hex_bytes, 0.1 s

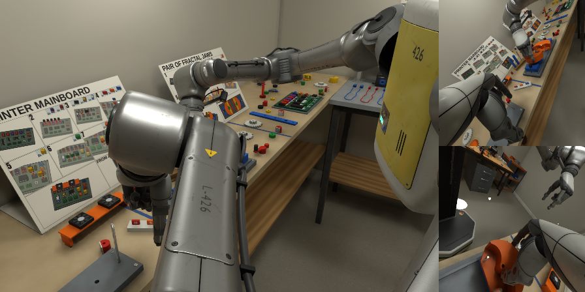R -56 436 735, -1 100 -1, 3 -1 -100, 36, tips 12 13 134, 17 83 135, 7 49 68, -11 46 60. L -107 350 429, 0 100 0, 41 0 -91, 47, tips 12 -7 134, 17 -94 135, 7 -47 80, -11 -44 71. Base. Camera 533, 0 45 89, 100 0 0

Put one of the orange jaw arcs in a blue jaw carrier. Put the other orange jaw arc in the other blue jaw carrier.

800805814800800800CC98008008008008008008008008008008008008008008008008008008C1800800800800800800800800800800800800800800800
